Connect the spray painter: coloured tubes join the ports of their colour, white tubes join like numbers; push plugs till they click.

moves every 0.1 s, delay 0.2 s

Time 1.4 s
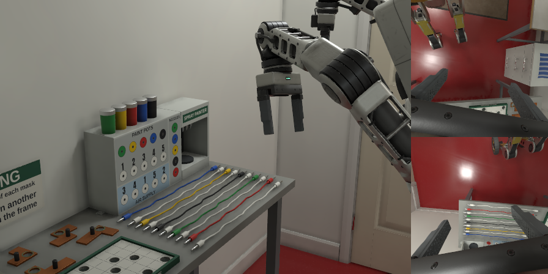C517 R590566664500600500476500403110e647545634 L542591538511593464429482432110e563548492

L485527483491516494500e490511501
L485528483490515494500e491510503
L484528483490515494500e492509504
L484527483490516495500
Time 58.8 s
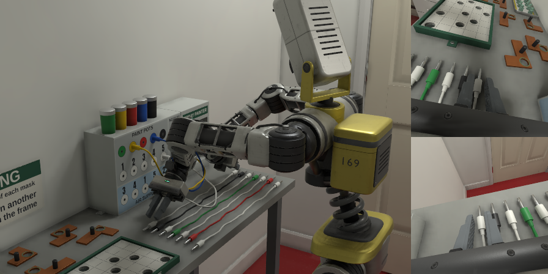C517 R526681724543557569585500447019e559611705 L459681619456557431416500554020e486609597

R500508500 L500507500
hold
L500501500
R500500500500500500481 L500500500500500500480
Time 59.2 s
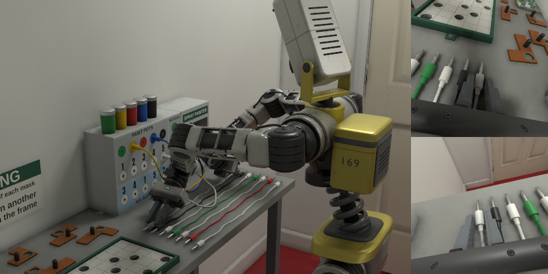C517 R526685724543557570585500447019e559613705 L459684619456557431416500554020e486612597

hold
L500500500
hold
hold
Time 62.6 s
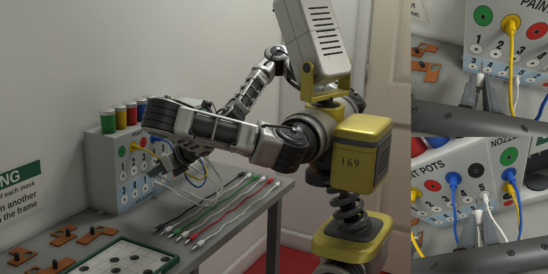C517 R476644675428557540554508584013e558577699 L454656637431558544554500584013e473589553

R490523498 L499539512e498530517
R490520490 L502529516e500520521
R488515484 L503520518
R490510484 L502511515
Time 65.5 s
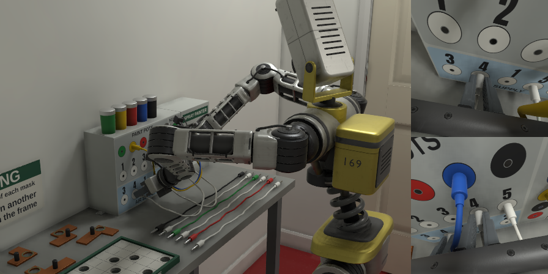C517 R459655675429557541554507584012e547589691 L444675653431558543554501584013e474605570

R501500500 L501500499500500500500
R501500500500500500512 L501500500500500500511
hold
hold
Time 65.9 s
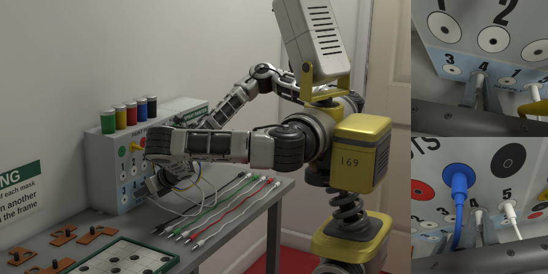C517 R459655675429557541554507584024e547588691 L444675653431558543554501584015e473604569

hold
R501500499 L501500499
R506496495e501492498 L505496496
R512491490500501500500 L510492492501501500500e498492493
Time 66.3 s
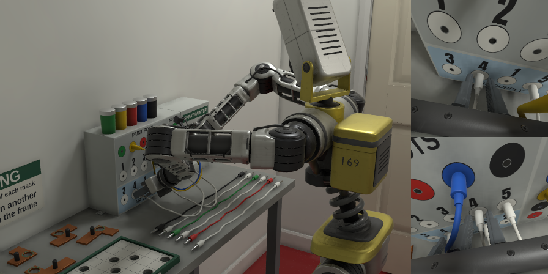C517 R459655675429557541554507584024e547588691 L445675653431558543554501584024e473604569

R519485484500502500500 L515488488
R525483480500503500500 L517486485501502499500
R529482478500505500500 L518484483501502499500
R532482478500506500500 L518482481502501499500
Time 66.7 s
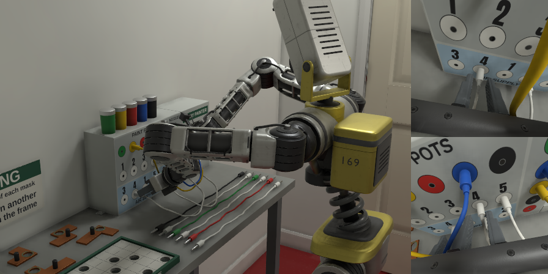C517 R468649668430557543557507582024e548582691 L452670647432558546556500583024e472601564

R540484481500509500500 L520480475502499499500
R548488486500512500500 L520477469502495499500
R553495496500516500500 L519477465502490499500
R554503509500518500500e502496499 L517479464501486499500e502490488
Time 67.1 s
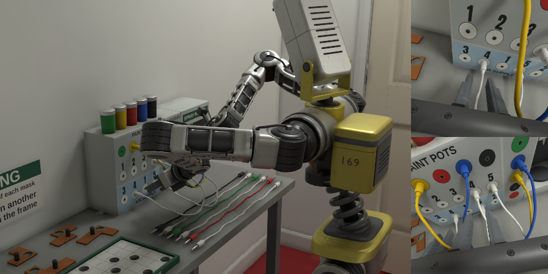C517 R483643661436557551566507575024e549577688 L459662638432557546554497584024e472596554

R550507520500519500500 L514484466501482499500e501492498
R545509526500519499500 L512488470501480500500
R540511529500519499500 L510493476500480500500
R536511531500519499500e507502509 L509497480500480500500
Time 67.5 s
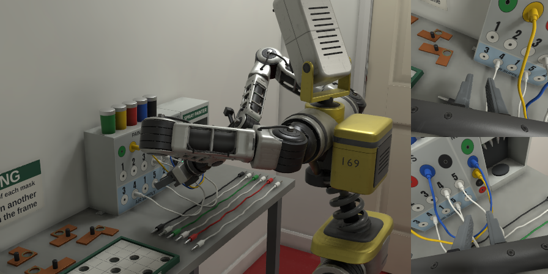C517 R505645667451557566583508556024e551576690 L466654623423557530532494594024e472593551

R532511531500518499500e508495506 L508499483500480500500
R530510530501517500495e509498509 L508502484500480500495
R529511529501517499500e509506513 L508505485499480500500e502501525
R529513529500518499500e510510515 L508507487499480500500e503493529
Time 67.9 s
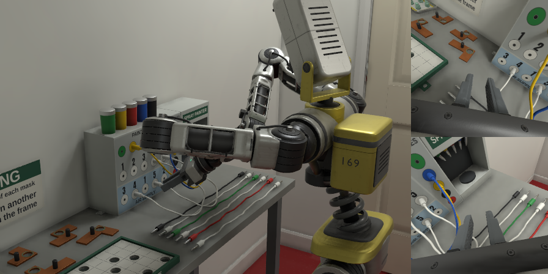C517 R520650682472557577595507530019e554576694 L470654615418557504500494600019e472596559

R528514528500518499500 L508509488499480500500e505492528
R528516527500518499500 L509512487500481499500e506495525
R527517525500517499500 L509513488500481499500e507493525
R526517524500518499500 L508514489499480500500e508495526
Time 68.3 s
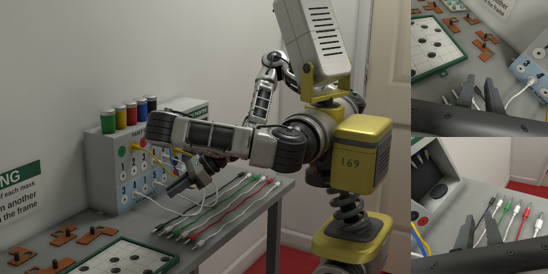C517 R531655692491557581600506507019e559581701 L473657610420557483475495597019e474594571

R524518523500518498500 L507516491499480500500e508497524
R520519523500518498500 L505517493499481499500e508498521
R516519523500518498500 L503517495499481499500e509498521
R511519522499518499500 L500518499499481499500e508504519
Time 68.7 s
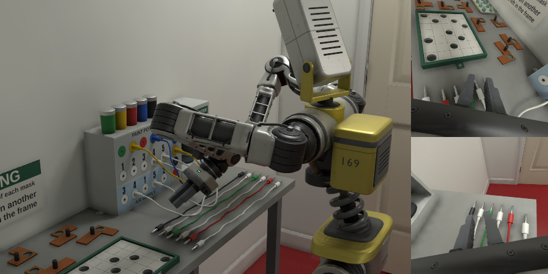C517 R541663702514557581598504481019e563587706 L476664606428557460449496586019e478592581

R502519522499518499500 L495518505499481499500
R492519522499517498500 L490518510499481498500
R482517521499515498500 L483516515499484498500
R476514520500511499500 L479513518499488499500
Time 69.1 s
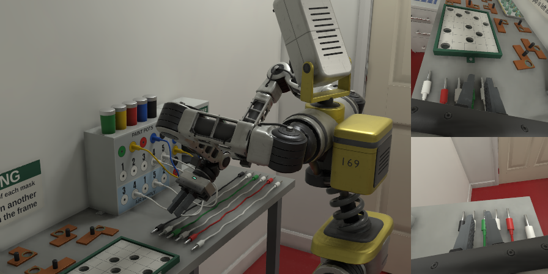C517 R542671712536557573589501455019e564594708 L474671607444557440426498568019e480597588

R477509515500506500500 L481508516500493499500
R483505510 L485504512500497500500
R491501505 L491501506
R497500502500500500500 L497501502
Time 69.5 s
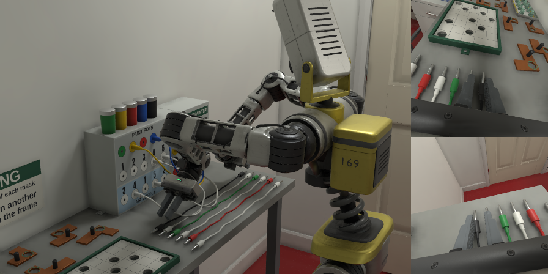C517 R533676719545557568584500445019e559599706 L466675614453557433418500558019e482603592

hold
L500500500
R500501500 L500501500
R499508501500498500500 L499507500500498500500
R498515501500497500500 L498515501500496500500
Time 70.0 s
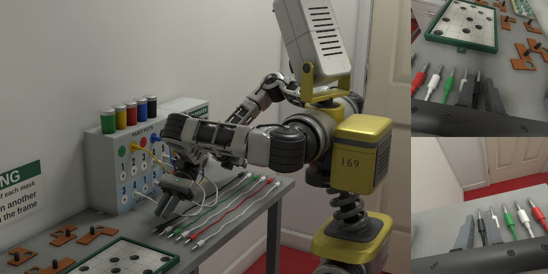C517 R533676719545557568584500445019e559599705 L465676614452557433419500558019e483603592

R498519501500497500500 L498519501
R499518501 L499518501
R500513500 L500513500
R500507500 L500507500
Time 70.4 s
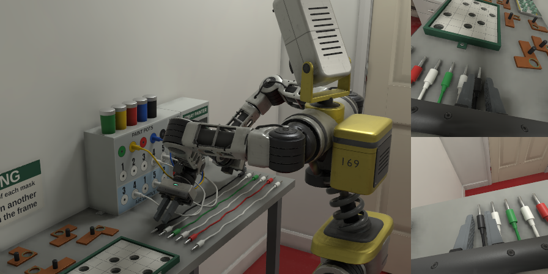C517 R532683720543557570586499448019e558604704 L465683615455557431417500555019e484609594

L500503500
hold
hold
R500500500500500500481 L500500500500500499481
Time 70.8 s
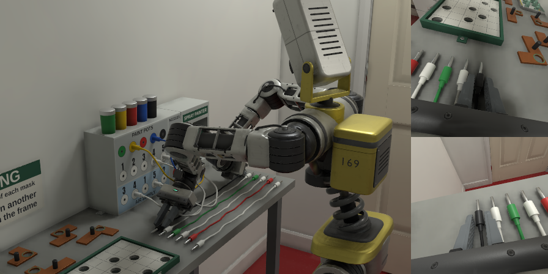C517 R532685720543557570586500448019e557605704 L465685615455557432417500555019e484611594

hold
hold
hold
hold
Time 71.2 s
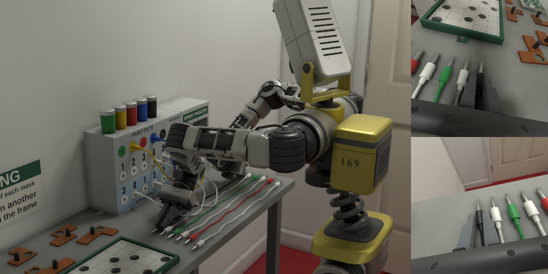C517 R532685720543557570586500448013e558605704 L465685615455558432417500555013e484610594

hold
R502488498e501488501 L503488498e498487498
R505476495500498501500 L507475495500502501500
R514468489501495502500 L517466490500507501500
R522468483501492502500 L527465484500511500500
R523471480502488504500 L532467484500515500500e497464490
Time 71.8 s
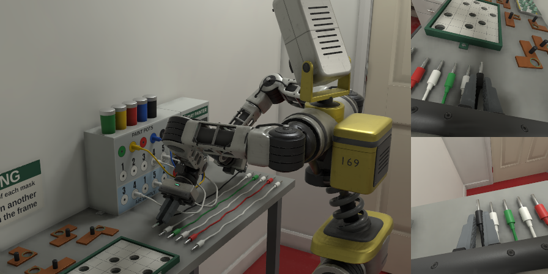C517 R536675716538558573588502453013e560598706 L470674612450557435421500561013e482602592

R519477479503485506500 L531471486500517500500e505461499
R512483482504484508500 L526475492499518500500e509465504
R505487485503485509500 L521477498499518500500e513466507
R499489487502485510500 L517478504500517500500e513470506
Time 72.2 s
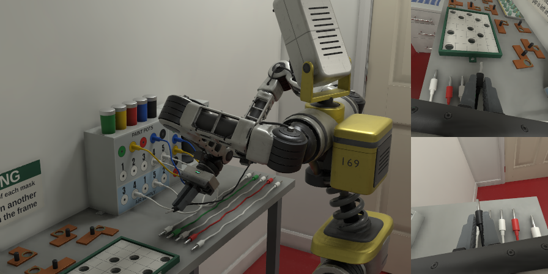C517 R543666709518557580595511471013e567589709 L481663607437557448436499577013e483587589

R496490489502485511500 L514478509500517500500e511476503
R491491490502485511500 L511478515500517500500e513476504
R487492490501485512500 L510477519500516500500e518471506
R483493491500485512500 L509477523500516500500e518473504
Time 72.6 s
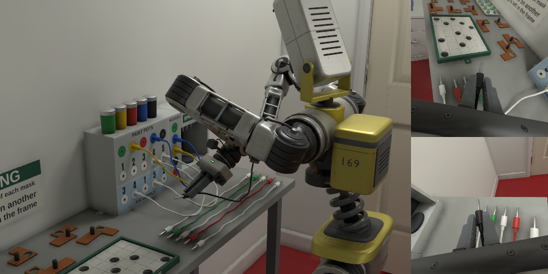C517 R541661704491555583596527493013e568585709 L487654611425557466458499591013e488576592

R481493491499485512500 L508477527499516500500e513479501
R478494492499484511500 L506477530499516500500e511483499
R477495492498484512500e509500505 L505477533500516500500
R476496492497485512500e516510511 L505478534500516500500
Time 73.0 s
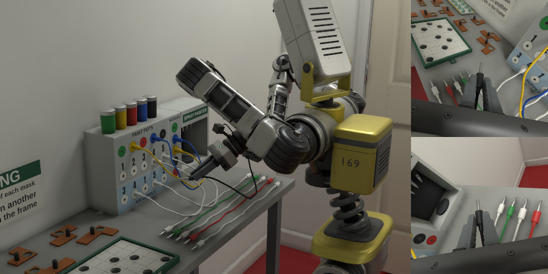C517 R533659700463552577589543514013e570583709 L490644622420557484480500598013e495566593

R475497492496485511500e523515516 L505480536500516500500
R475497492496484511500e527519516 L503481537500516500500
R475496492496484511500e530519516 L503483538501515500500
R476498492495484511500e532522514 L502485538501515500500
